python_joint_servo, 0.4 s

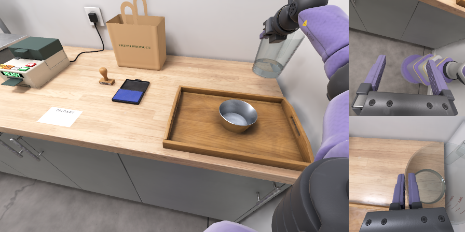R joints 85 80 -59 54 -114 55 7, 394 -605 214, 62 -48 -61, -57 -82 6, 5. L joints -11 53 63 121 -72 105 -19, 246 302 188, 47 -56 -68, -65 -75 16, 68. Torso joints 395. Camera 104 -47 408, 57 -39 -72, -56 -83 0
right.servo_j([1.475, 1.393, -1.030, 0.945, -1.984, 0.957, 0.116])
right.gripper.move(0.005)
left.servo_j([-0.195, 0.929, 1.094, 2.111, -1.248, 1.839, -0.329])
left.gripper.move(0.068)
torso.move(0.395)

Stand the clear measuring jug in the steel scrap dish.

right.servo_j([1.421, 1.486, -1.065, 1.276, -2.138, 1.041, 0.473])
right.gripper.move(0.000)
left.servo_j([-0.196, 0.927, 1.096, 2.109, -1.248, 1.840, -0.331])
